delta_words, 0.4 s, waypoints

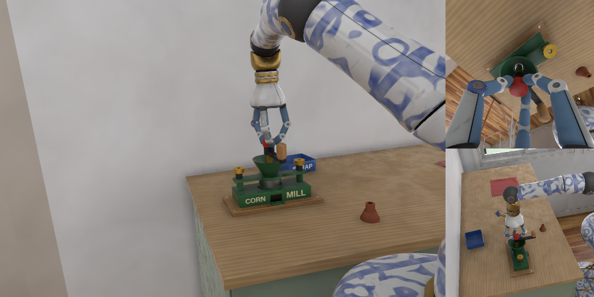R 108 199 873, 0 100 0, 58 0 -81, 25, tips 0 -21 146, 18 4 145, -9 19 145. Base. Camera 369, -2 23 97, 100 8 0

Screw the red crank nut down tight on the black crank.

R left 3 up 2 near 1 cw 1 open 6t500496500i503503500m494501500 B500500500
